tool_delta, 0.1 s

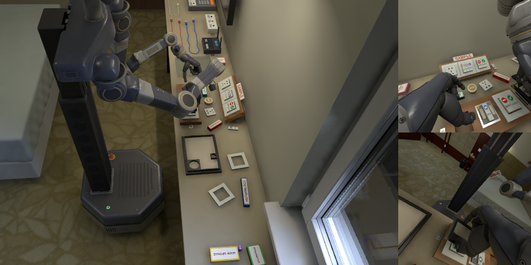R 24 1204 1176, 0 99 -11, -99 -1 -10, 31, tips 15 16 124, 15 78 125, 6 45 63, -10 43 56, -22 42 51. L 35 1200 1360, 5 85 -52, -99 0 -11, 40, tips 15 -9 124, 15 -84 126, 6 -43 74, -10 -40 66, -22 -39 59. Base. Camera 1327, 4 77 64, 100 -6 0

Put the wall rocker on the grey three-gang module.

R495500500500500500485t501517497i502482497m500500500r500500500l500500500 L495500499500500500501t500500500i500500500m500500500r500500500l500500500 B501539499
